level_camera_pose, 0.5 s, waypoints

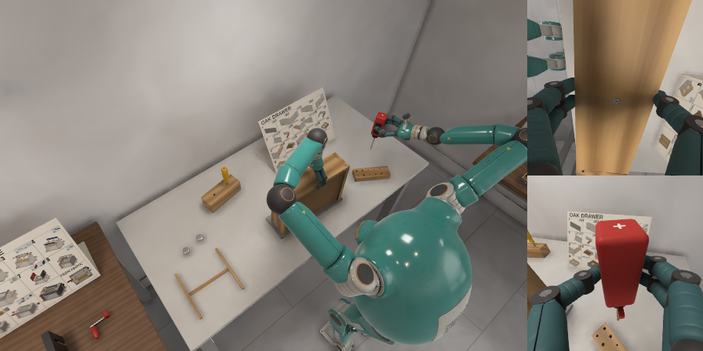R 496 1070 1071, -76 30 57, 60 -2 80, 34, tips 0 -22 142, 12 30 147, -12 30 147. L 176 1124 828, 0 100 -1, -64 1 77, 88, tips 0 53 145, 12 -51 146, -12 -53 146. Base. Camera 1403, -1 80 60, 100 2 0
R624767518424530557560498580034t500500500i500500500m500500500 L544781457500600499436501577088t500500500i500500500m500500500 B500500500

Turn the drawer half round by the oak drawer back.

R624767517424530558560497580019t500539473i500461484m500462485 L544781457500600499434501575073t500448487i500542492m500544492
